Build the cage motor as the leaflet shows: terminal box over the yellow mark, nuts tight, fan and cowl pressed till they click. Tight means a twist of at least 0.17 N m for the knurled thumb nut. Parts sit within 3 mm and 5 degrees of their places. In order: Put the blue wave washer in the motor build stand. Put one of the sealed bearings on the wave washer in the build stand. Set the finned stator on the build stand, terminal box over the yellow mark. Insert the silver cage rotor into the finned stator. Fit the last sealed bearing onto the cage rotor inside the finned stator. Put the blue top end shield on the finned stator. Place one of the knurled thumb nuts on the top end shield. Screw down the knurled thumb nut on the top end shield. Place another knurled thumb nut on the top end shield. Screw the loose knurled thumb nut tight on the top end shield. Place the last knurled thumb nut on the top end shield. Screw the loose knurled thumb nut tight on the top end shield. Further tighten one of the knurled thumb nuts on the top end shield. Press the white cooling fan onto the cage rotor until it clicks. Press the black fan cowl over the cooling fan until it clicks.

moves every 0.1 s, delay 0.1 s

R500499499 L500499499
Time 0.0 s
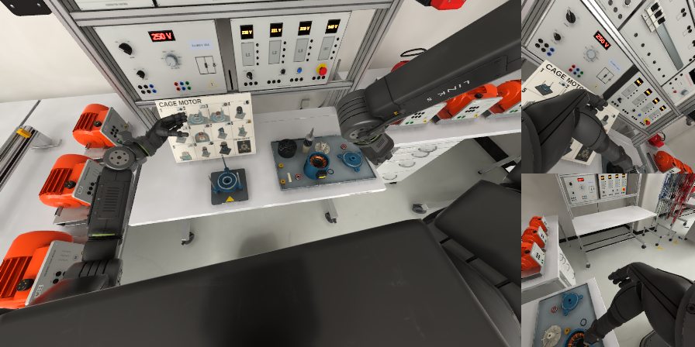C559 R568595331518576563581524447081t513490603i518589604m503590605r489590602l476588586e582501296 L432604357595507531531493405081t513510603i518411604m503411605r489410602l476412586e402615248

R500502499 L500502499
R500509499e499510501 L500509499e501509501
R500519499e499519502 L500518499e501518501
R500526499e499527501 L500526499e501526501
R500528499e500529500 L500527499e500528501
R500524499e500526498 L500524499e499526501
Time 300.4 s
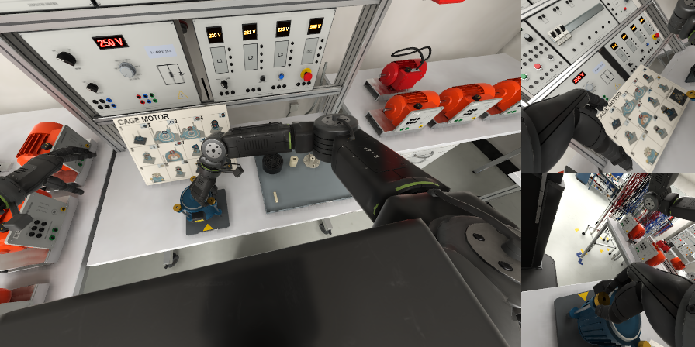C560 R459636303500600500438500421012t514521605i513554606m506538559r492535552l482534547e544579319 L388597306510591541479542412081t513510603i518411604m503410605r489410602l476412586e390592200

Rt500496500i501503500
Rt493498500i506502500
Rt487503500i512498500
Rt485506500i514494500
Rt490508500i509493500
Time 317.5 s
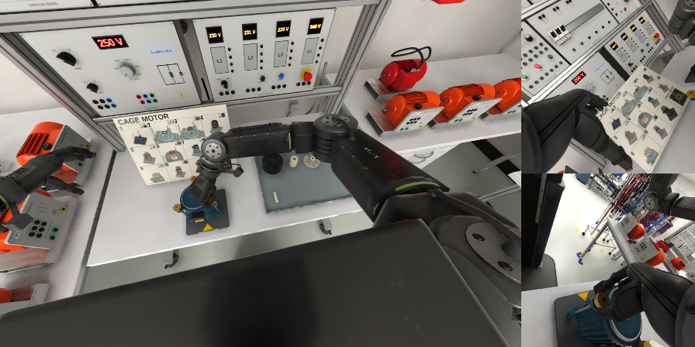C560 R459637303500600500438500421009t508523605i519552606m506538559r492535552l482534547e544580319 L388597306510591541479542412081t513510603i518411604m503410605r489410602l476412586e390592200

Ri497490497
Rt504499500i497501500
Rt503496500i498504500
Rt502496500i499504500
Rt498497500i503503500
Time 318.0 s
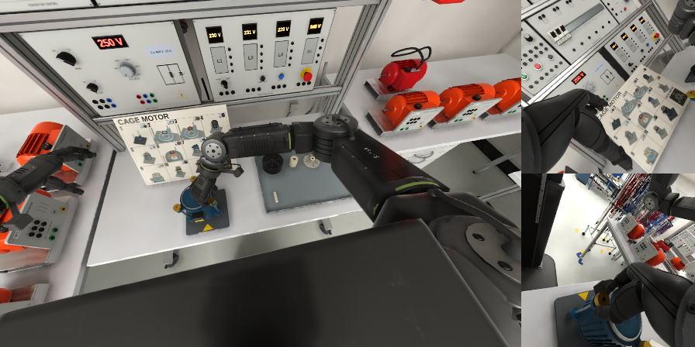C560 R459637303500600500438500421015t515520605i513556606m506538559r492535552l482534547e544579319 L388597306510591541479542412081t513510603i518411604m503410605r489410602l476412586e390592200

Rt490500500i509500500
Rt485504500i513496500
Rt486506500i512494500
Rt493508499i506493499
Rt502510499i499491498
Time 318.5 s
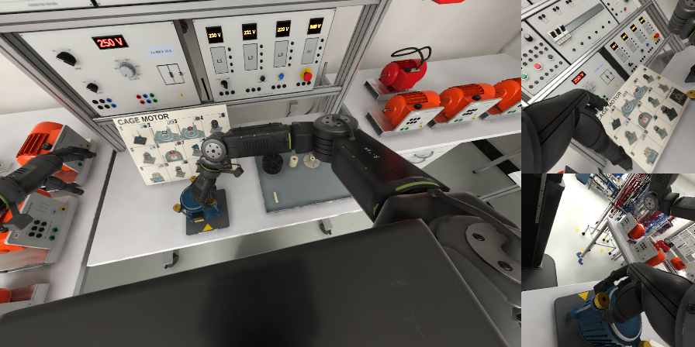C560 R459637303500600500438500421011t500522605i527553606m506538559r492535552l482534547e544579319 L388597306510591541479542412081t513510603i518411604m503410605r489410602l476412586e390592200

Rt507511499i494489497
Rt509507500
Rt509506500
Ri495493497
Rt509506499i494493497
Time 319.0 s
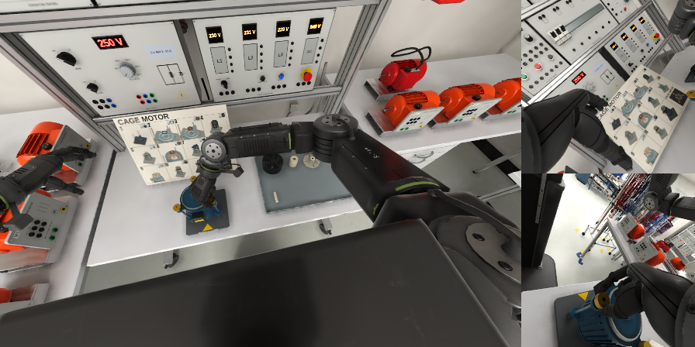C560 R459636303500600500438500421004t503527605i525549605m506538559r492535552l482534547e544579319 L388597306510591541479542412081t513510603i518411604m503410605r489410602l476412586e390592200

Rt510506498i493493497
Rt511507498i493493497
Rt511508497i494492497
Rt510509497i495491497
Rt509510497
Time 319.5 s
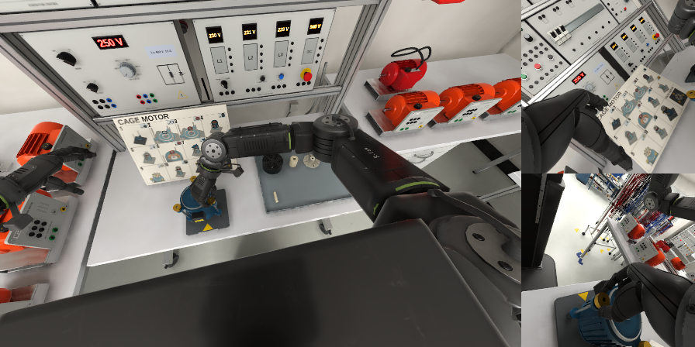C560 R459636303500600500438500421010t509522605i517553606m506538559r492535552l482534547e544579319 L388597306510591541479542412081t513510603i518411604m503410605r489410602l476412586e390592200

Rt505500500i497500500
R502500499t503498500i498502500
Rt502496500i499505500
Rt499496499i501504499
Rt493498500i506502500
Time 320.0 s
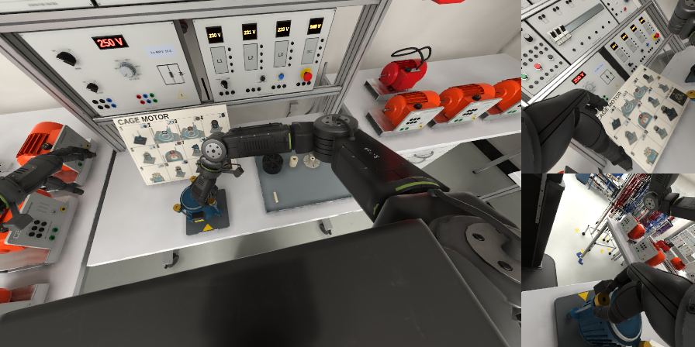C560 R459637303500600500438500421015t515519605i513556606m506538559r492535552l482534547e544580319 L388597306510591541479542412081t513510603i518411604m503410605r489410602l476412586e390592200

Rt487502500i512498500
Rt485506500i514494500
Rt490508500i509493500
Rt498509500i501491499
Rt505511499i495489498
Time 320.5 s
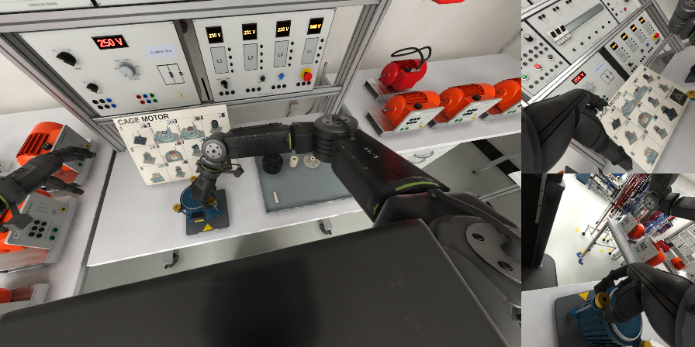C560 R459637303500600500438500421009t499523605i528552606m506538559r492535552l482534547e544580319 L388597306510591541479542412081t513510603i518411604m503410605r489410602l476412586e390592200

Rt508511499i493489497
Rt509506499i495492497
Ri495493497
Rt510506499i495493497
Ri494493497
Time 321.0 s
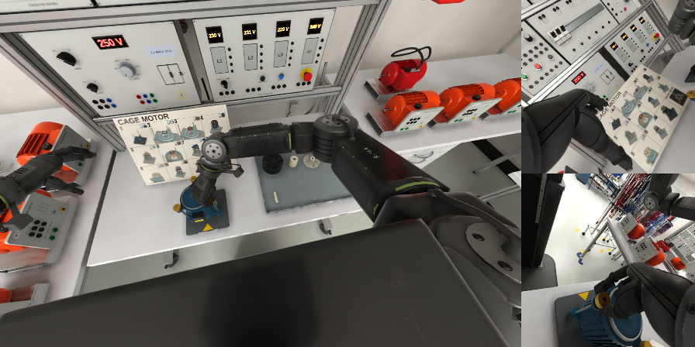C560 R459637303500600500438500421005t502526604i524549606m506538559r492535552l482534547e544580319 L388597306510591541479542412081t513510603i518411604m503410605r489410602l476412586e390592200

Rt511507498i494493497
Rt511508497i493492496
Rt511509497i494491497
Rt510510497i495490497
hold
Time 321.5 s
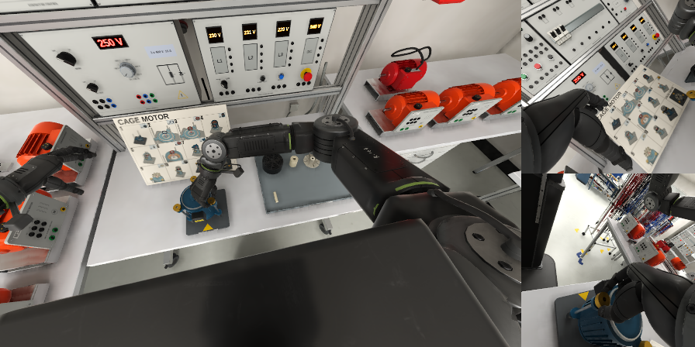C560 R459637303500600500438500421011t510522605i515553606m506538559r492535552l482534547e544580319 L388597306510591541479542412081t513510603i518411604m503410605r489410602l476412586e390592200

Rt504499500i498501500
Rt502496500i499504500
Rt501495500
Rt496497500i504503500
Rt489500500i510500500
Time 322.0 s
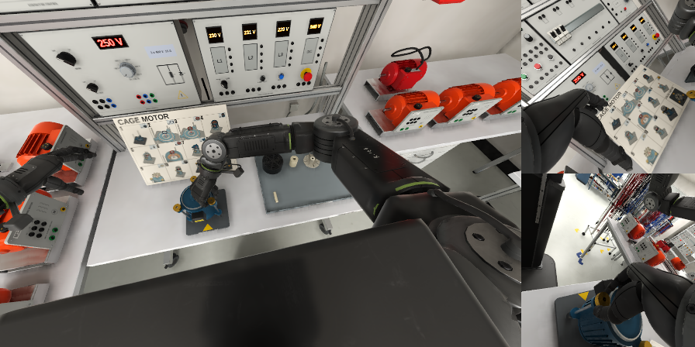C560 R459637303500600500438500421016t515518605i512557606m506538559r492535552l482534547e544580319 L388597306510591541479542412081t513510603i518411604m503410605r489410602l476412586e390592200

Rt485505500i514496500
Rt487507500i512494500
Rt495508499i505492499
Rt503510499i498490498
Rt508511499i493488497
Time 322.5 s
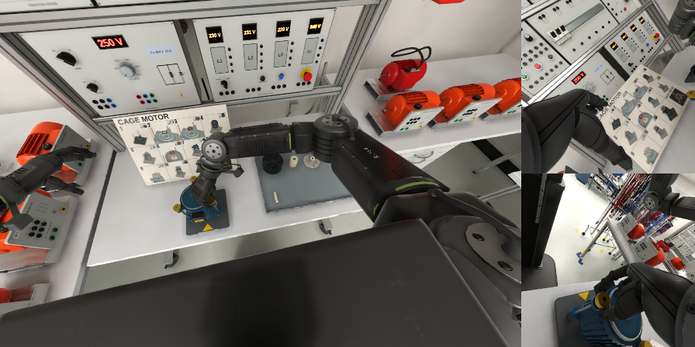C560 R459637303500600500438500421007t499525605i527551606m506538559r492535552l482534547e544580319 L388597306510591541479542412081t513510603i518411604m503410605r489410602l476412586e390592200

Rt509507500
Ri495493498
Rt509506499i495493497
Rt509506498i494493496
Rt511506498i494493497
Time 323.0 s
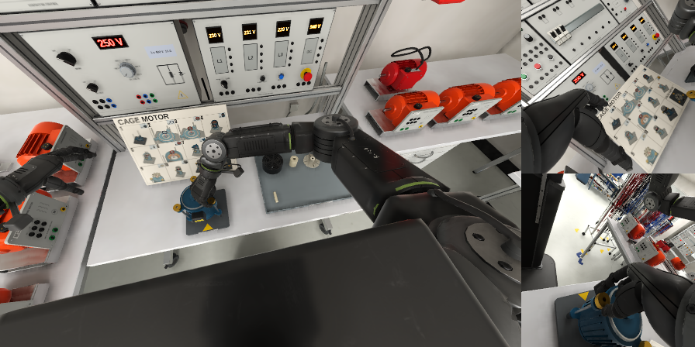C560 R459637303500600500438500421005t503526605i524549606m506538559r492535552l482534547e544580319 L388597306510591541479542412081t513510603i518411604m503410605r489410602l476412586e390592200

Rt511507498i494492497
Rt511508498i494492497
Rt510509497i495491496
Ri496490497
Rt504500500i497500500
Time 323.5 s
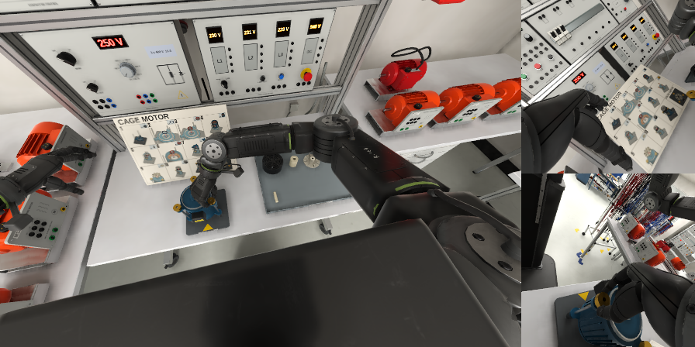C560 R459637303500600500438500421011t512522605i515553606m506538559r492535552l482534547e544580319 L388597306510591541479542412081t513510603i518411604m503410605r489410602l476412586e390592200

Rt503497500i498503500
Rt502495500i499504500
Rt499496499i502503499
Rt492499500i508501500
Rt486503500i513497500
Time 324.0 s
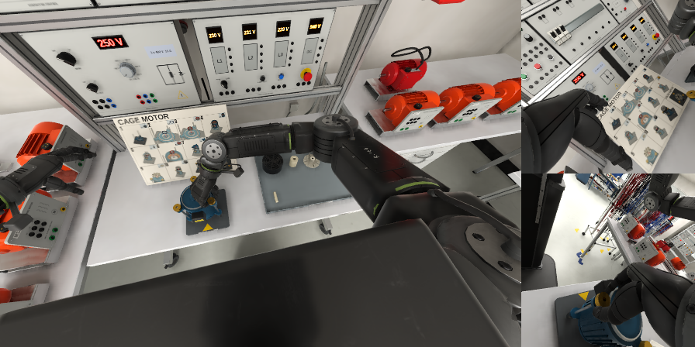C560 R459637303500600500438500421017t514517604i514557605m506538559r492535552l482534547e544580319 L388597306510591541479542412081t513510603i518411604m503410605r489410602l476412586e390592200

Rt485507500i513494500
Rt491508500i507493500
Rt500509500i500491499
Rt507511499i495489498
Rt509511499i494489497
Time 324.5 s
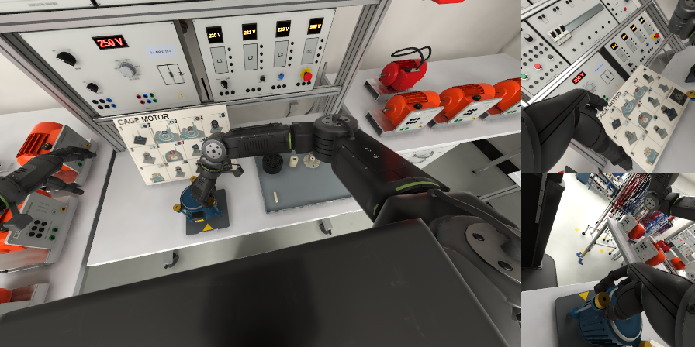C560 R459637303500600500438500421005t500526605i526549606m506538559r492535552l482534547e544580319 L388597306510591541479542412081t513510603i518411604m503410605r489410602l476412586e390592200

Rt509506499i495492497
Ri494493497
Rt510505499i494493497
Rt510506498i493493497
Rt510507498i493493497
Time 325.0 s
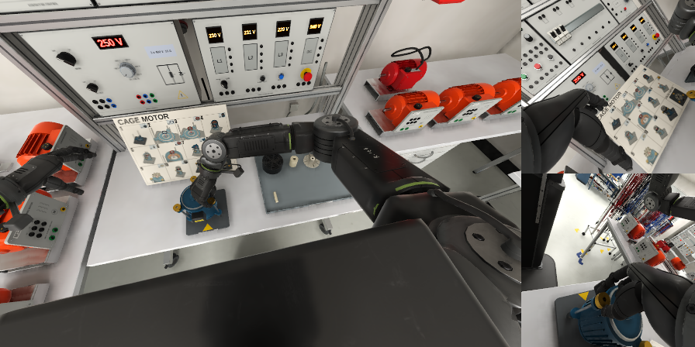C560 R459637303500600500438500421006t504525605i523550606m506538559r492535552l482534547e544580319 L388597306510591541479542412081t513510603i518411604m503410605r489410602l476412586e390592200

Rt511508497i494492496
Ri495491496
Rt508511497
Rt507511497i498490497
Rt503498500i498502500
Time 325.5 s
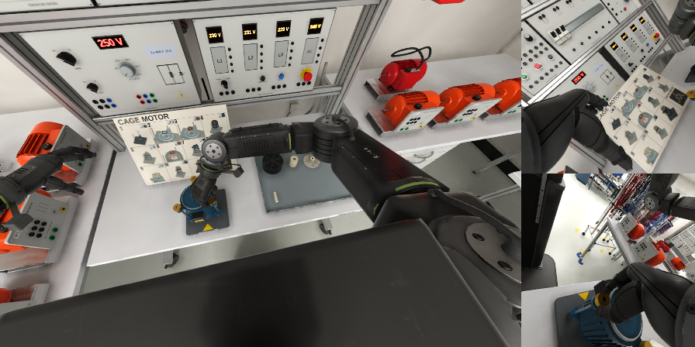C560 R459637303500600500438500421011t513522604i514553606m506538559r492535552l482534547e544580319 L388597306510591541479542412081t513510603i518411604m503410605r489410602l476412586e390592200

Rt502495500i498504500
Rt500495500i500504500
Rt494497500i505502500
Rt488501500i511499500
Rt485506500i514495500
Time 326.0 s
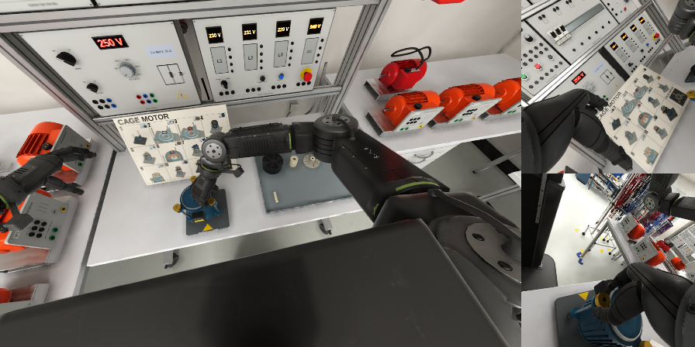C560 R459637303500600500438500421018t512517605i515557606m506538559r492535552l482534547e544580319 L388597306510591541479542412081t513510603i518411604m503410605r489410602l476412586e390592200

Rt489508500i510493500
Rt497509499i504492499
Rt504510499i496490498
Rt508511499i493489497
Rt509506500i494492498
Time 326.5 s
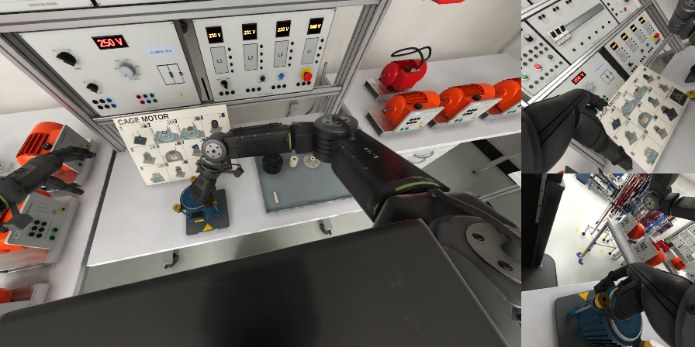C560 R459637303500600500438500421003t501527604i526548605m506538559r492535552l482534547e544580319 L388597306510591541479542412081t513510603i518411604m503410605r489410602l476412586e390592200

hold
R501500500t509506499i495493497
Rt510506498i494493496
Rt510506498i493493497
Rt511507498i494492497
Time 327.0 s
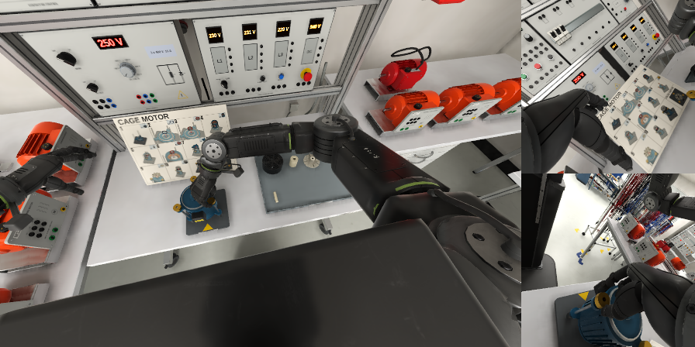C560 R459637303500600500438500421007t505525604i522551606m506538559r492535552l482534547e544580319 L388597306510591541479542412081t513510603i518411604m503410605r489410602l476412586e390592200

Rt510508498i494491497
Rt510510497
hold
Rt504499500i498500500
Rt502496500i498503500
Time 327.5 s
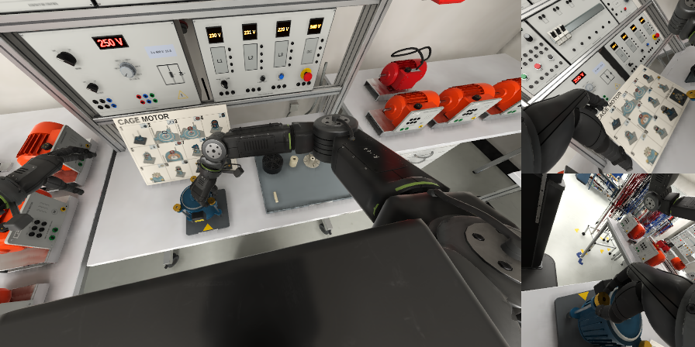C560 R459637303500600500438500421011t514522605i514554606m506538559r492535552l482534547e544580319 L388597306510591541479542412081t513510603i518411604m503410605r489410602l476412586e390592200

Rt502495500i499504500
Rt497497499i502503499
Rt491500500i509500500
Rt485504500i513496500
Rt486506500i513494500
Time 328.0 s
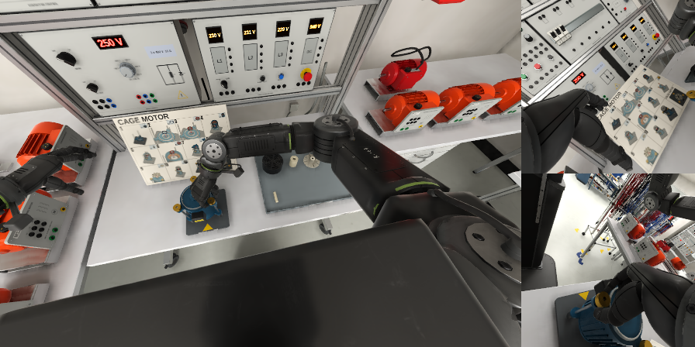C560 R459637303500600500438500421017t509518604i518557606m506538559r492535552l482534547e544580319 L388597306510591541479542412081t513510603i518411604m503410605r489410602l476412586e390592200

Rt493508500i506493499
Rt502510499i499491498
Rt508511499i494489497
Rt510507500i494491498
hold
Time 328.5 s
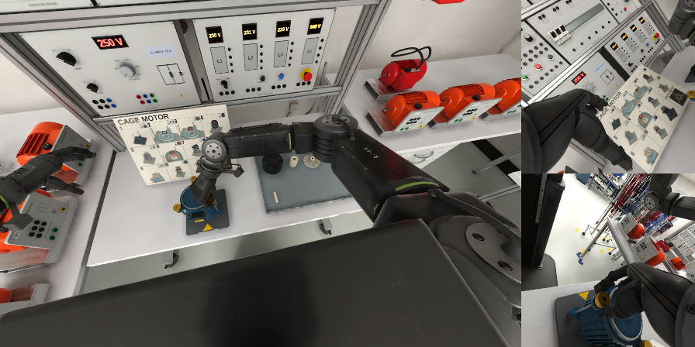C560 R459637303500600500438500421003t502528604i526549605m506538559r492535552l482534547e544580319 L388597306510591541479542412081t513510603i518411604m503410605r489410602l476412586e390592200

Rt509505499i495492497
Ri494492497
Rt510506498i494493497
Rt510507498i493492497
Rt511508497i494492496
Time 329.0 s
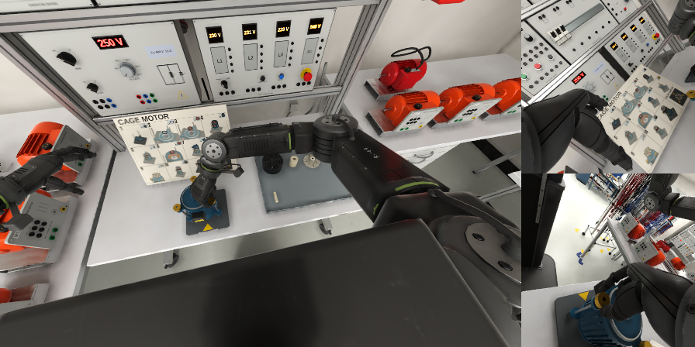C560 R459637303500600500438500421008t506524605i521551606m506538559r492535552l482534547e544580319 L388597306510591541479542412081t513510603i518411604m503410605r489410602l476412586e390592200

Rt510509497i494491496
hold
Rt504499500i497500500
Rt502497500i498502500
Rt502495500i499504500
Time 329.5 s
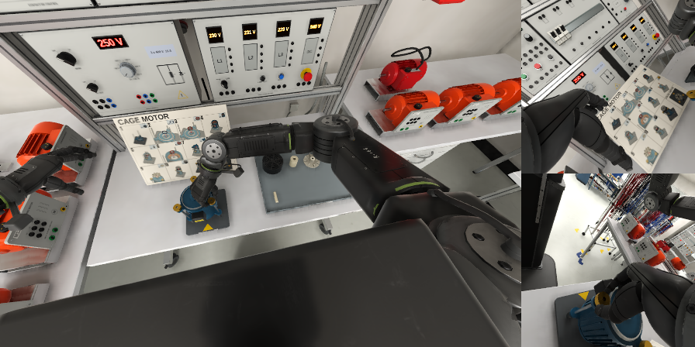C560 R459637303500600500438500421012t514521605i513555606m506538559r492535552l482534547e544580319 L388597306510591541479542412081t513510603i518411604m503410605r489410602l476412586e390592200

Rt500496500i501503500
Rt493498500i507501500
Rt487502500i512498500
Rt485506500i514494500
Rt490508500i509493500
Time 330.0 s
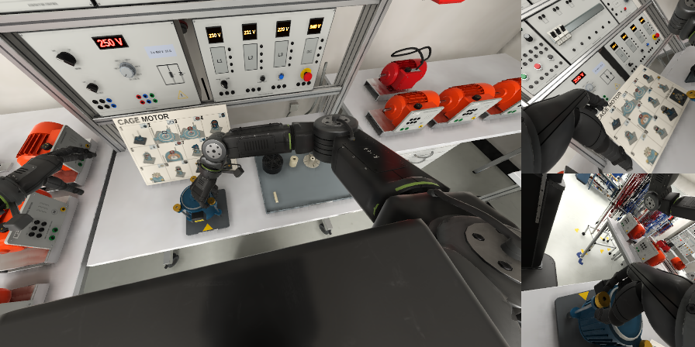C560 R459637303500600500438500421016t506518605i521556606m506538559r492535552l482534547e544580319 L388597306510591541479542412081t513510603i518411604m503410605r489410602l476412586e390592200

Rt498509500i502492499
Rt505511499i495490498
Rt508511499i493489497
Rt508506499i494492497
Rt509505499
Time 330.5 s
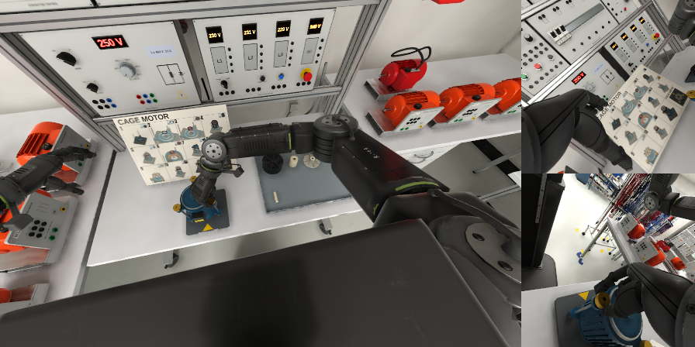C560 R459637303500600500438500421003t502528605i525549606m506538559r492535552l482534547e544580319 L388597306510591541479542412081t513510603i518411604m503410605r489410602l476412586e390592200

Rt509505499i494493497
Rt510506499i494493497
Rt510506498i493492497
Rt511508497i494492496
Rt510509497i494491496
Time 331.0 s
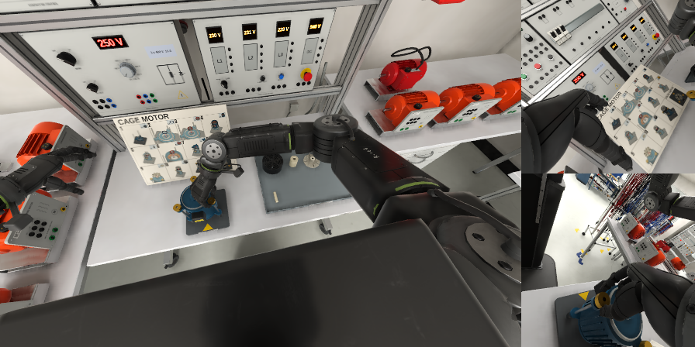C560 R459637303500600500438500421009t507524605i520552606m506538559r492535552l482534547e544580319 L388597306510591541479542412081t513510603i518411604m503410605r489410602l476412586e390592200

Rt509510497
Ri498489497
Rt503498500i498500500
Rt502495500i498504500
Ri499504500
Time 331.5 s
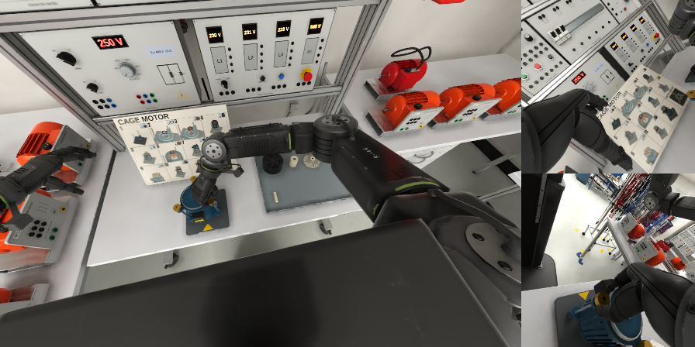C560 R459637303500600500438500421012t514521605i513555606m506538559r492535552l482534547e544580319 L388597306510591541479542412081t513510603i518411604m503410605r489410602l476412586e390592200

Rt496497500i504503500
R501500499t489500500i510499500
Rt485505500i514495500
Rt487507500i512494500
Rt495508499i505492499
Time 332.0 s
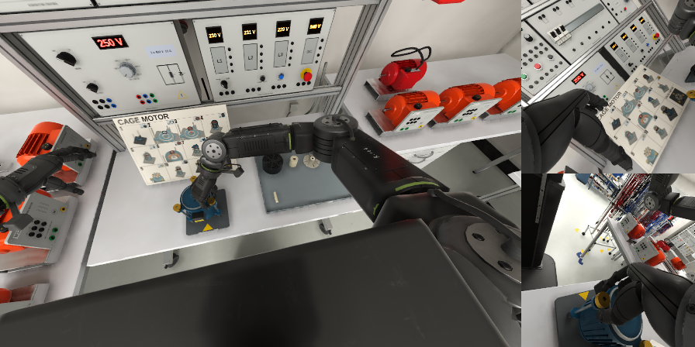C560 R459637303500600500438500421014t503520605i524555606m506538559r492535552l482534547e544580319 L388597306510591541479542412081t513510603i518411604m503410605r489410602l476412586e390592200

Rt503510499i497490498
Rt508511499i493488497
Rt509507500i494492498
hold
hold
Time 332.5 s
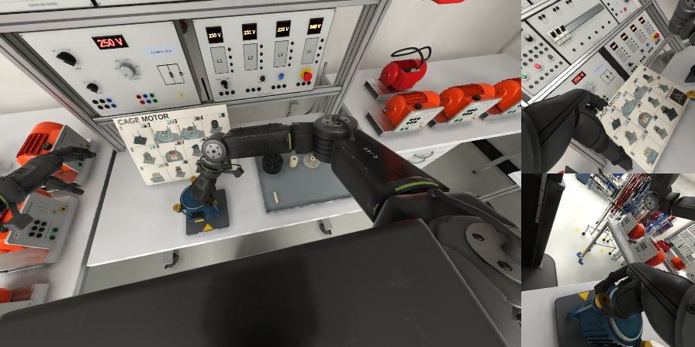C560 R459637303500600500438500421004t502527605i524549606m506538559r492535552l482534547e544580319 L388597306510591541479542412081t513510603i518411604m503410605r489410602l476412586e390592200

Rt508506499
Rt508506499i496492497
Rt508506499
Rt508506499i495492497
hold
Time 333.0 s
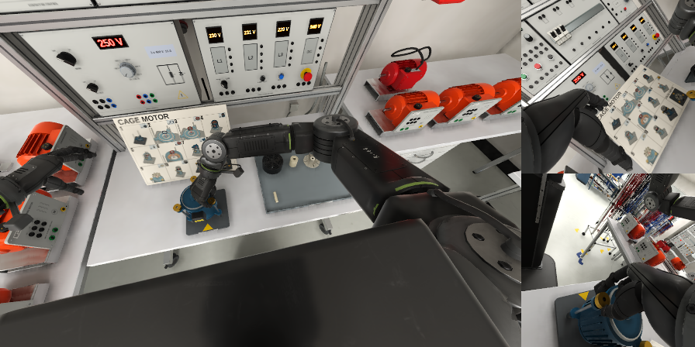C560 R459637303500600500438500421006t504526605i524550606m506538559r492535552l482534547e544580319 L388597306510591541479542412081t513510603i518411604m503410605r489410602l476412586e390592200

Rt508507499i496492497
Rt501499500i500501500
Rt499497500i501503500
Rt498496499i502504499
Rt498497499i503502499
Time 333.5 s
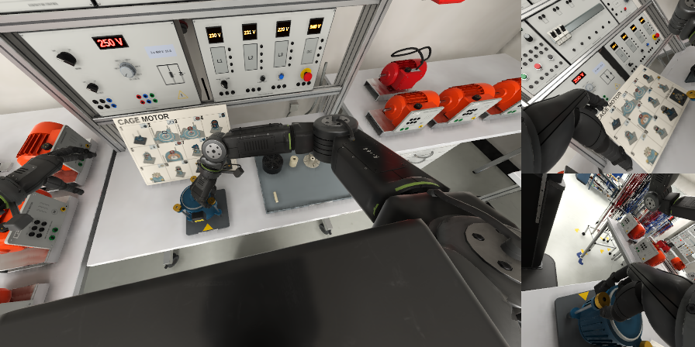C560 R459637303500600500438500421010t504523605i523553606m506538559r492535552l482534547e544580319 L388597306510591541479542412081t513510603i518411604m503410605r489410602l476412586e390592200

Rt496500500i503500500
Rt495502500i504498500
Rt495503500i503497500
Rt499504500i501496500
Rt504507500i498493499
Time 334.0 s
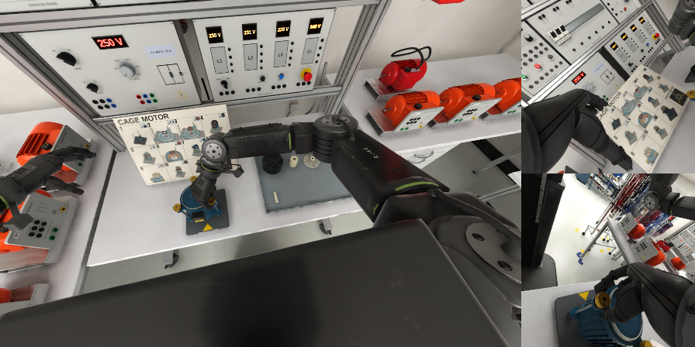C560 R459637303500600500438500421009t498523604i528552605m506538559r492535552l482534547e544580319 L388597306510591541479542412081t513510603i518411604m503410605r489410602l476412586e390592200

Rt508510500i494490498
Rt509510499i493489497
Rt508506500i494492498
hold
Ri496492497
Rt508506499i496492497
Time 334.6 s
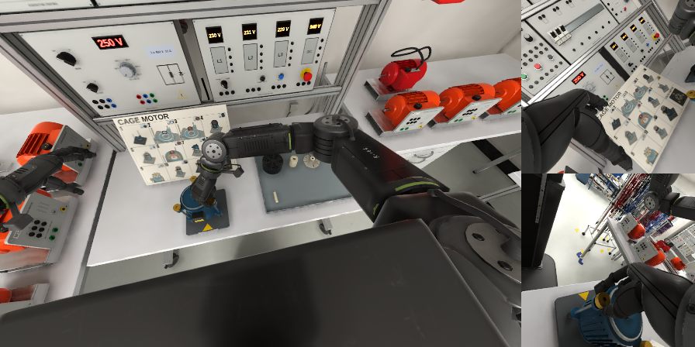C560 R459637303500600500438500421004t502527605i524549606m506538559r492535552l482534547e544580319 L388597306510591541479542412081t513510603i518411604m503410605r489410602l476412586e390592200

hold
hold
hold
Ri496492497
hold
